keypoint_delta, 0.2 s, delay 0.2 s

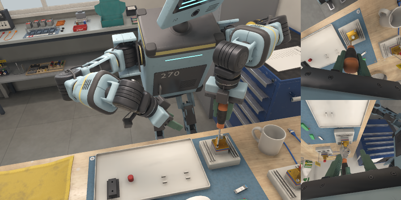R 40 514 544, 60 75 28, -42 0 91, 50. L 196 502 555, 1 100 0, 88 -1 -48, 29. Base. Camera 740, -4 61 79, 100 7 0

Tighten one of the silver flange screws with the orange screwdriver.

R500500500 L499503501457500500539500494 B500500500
